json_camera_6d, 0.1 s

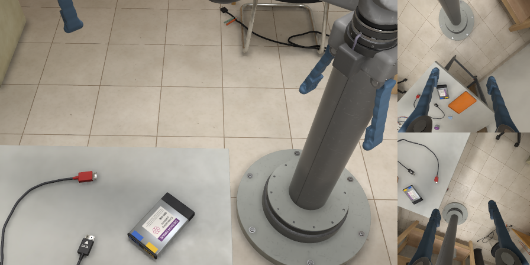R -262 -236 782, -1 59 80, -58 -66 48, 124. L 226 -33 680, -1 60 80, 58 66 -48, 124. Camera 800, 1 -59 -80
{"right": {"position": [-0.262, -0.236, 0.782], "rotation": [-0.815, 0.462, -0.350, -0.579, -0.659, 0.480], "gripper": 0.124}, "left": {"position": [0.226, -0.033, 0.680], "rotation": [0.816, -0.461, 0.349, 0.578, 0.658, -0.482], "gripper": 0.124}}

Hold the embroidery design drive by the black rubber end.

{"right": {"position": [-0.262, -0.236, 0.782], "rotation": [-0.815, 0.462, -0.350, -0.579, -0.659, 0.480], "gripper": 0.084}, "left": {"position": [0.224, -0.032, 0.680], "rotation": [0.801, -0.474, 0.367, 0.599, 0.649, -0.469], "gripper": 0.098}}
